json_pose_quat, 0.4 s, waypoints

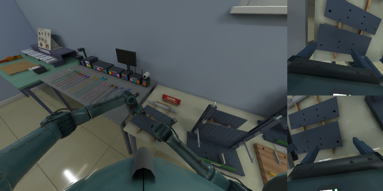R 404 -115 63, 43 -15 -89, -56 -82 -13, 110. L 531 32 79, 14 -26 -96, -56 -82 14, 110. Base. Head 0 42. Camera 113 0 642, 74 0 -67, 0 -100 0
{"right": {"position": [0.404, -0.115, 0.063], "rotation": [0.005, 0.924, -0.303, 0.232], "gripper": 0.110}, "left": {"position": [0.531, 0.032, 0.079], "rotation": [0.104, 0.947, -0.285, 0.104], "gripper": 0.110}, "base": [0.000, 0.000, 0.000], "head": [-0.001, 0.733]}

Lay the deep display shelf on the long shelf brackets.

{"right": {"position": [0.454, -0.119, 0.049], "rotation": [0.003, 0.925, -0.304, 0.228]}, "left": {"position": [0.564, 0.033, 0.050], "rotation": [0.103, 0.947, -0.285, 0.106]}}
